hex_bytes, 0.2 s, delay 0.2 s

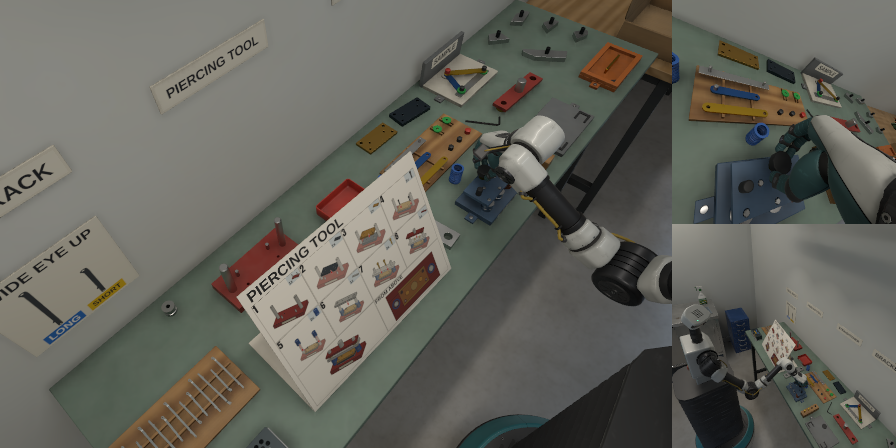R 334 841 746, 1 100 0, -22 0 98, 25, tips 16 28 124, 24 68 125, 5 68 125, -9 40 61, -21 40 55. Base. Camera 917, -2 82 58, 100 2 0

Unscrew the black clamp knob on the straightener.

7FE8067FD8177FC2EEE427F27878288068428108008438137F47FF7ED7FE8037F1800800800
